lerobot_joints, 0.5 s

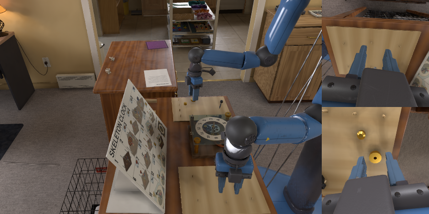R joints 6 5 91 0 -97 -20, 469 -254 42, 0 0 -100, 25 -97 0, 41. L joints 23 8 102 0 -110 60, 447 370 118, 0 0 -100, 99 -13 0, 35. Torso joints 759. Base. Camera 644 834 752, 0 -81 -58, -100 2 -2
{"right_j1.pos": 5.6, "right_j2.pos": 5.4, "right_j3.pos": 91.3, "right_j4.pos": 0.0, "right_j5.pos": -96.6, "right_j6.pos": -20.1, "right_grip.pos": 44, "left_j1.pos": 22.7, "left_j2.pos": 7.8, "left_j3.pos": 102.0, "left_j4.pos": -0.1, "left_j5.pos": -109.5, "left_j6.pos": 59.8, "left_grip.pos": 37, "t1.pos": 758.6, "forward.pos": 0.0, "left.pos": 0.0, "turn_left.pos": 0.0}

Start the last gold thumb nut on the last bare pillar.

{"right_j1.pos": 5.6, "right_j2.pos": 5.5, "right_j3.pos": 87.9, "right_j4.pos": 0.0, "right_j5.pos": -93.3, "right_j6.pos": -20.1, "right_grip.pos": 44, "left_j1.pos": 22.7, "left_j2.pos": 7.8, "left_j3.pos": 101.9, "left_j4.pos": -0.1, "left_j5.pos": -109.5, "left_j6.pos": 59.8, "left_grip.pos": 37, "t1.pos": 758.6, "forward.pos": 0.1, "left.pos": -0.1, "turn_left.pos": 0.0}
